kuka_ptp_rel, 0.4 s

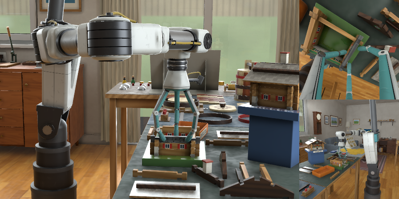R joints 107 60 -98 119 -87 88 -29, 435 -204 82, 0 -1 -100, -4 -100 1, 51, tips 0 -16 199, 35 20 199, -35 20 200. Torso joints 252. Base. Camera 432 -1606 425, -5 99 -16, 100 6 1

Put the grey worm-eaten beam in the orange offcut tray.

PTP_REL {A1 -0.10, A2 0.07, A3 0.00, A4 0.08, A5 -0.10, A6 -0.05, A7 0.01}
GRIP(51.2)
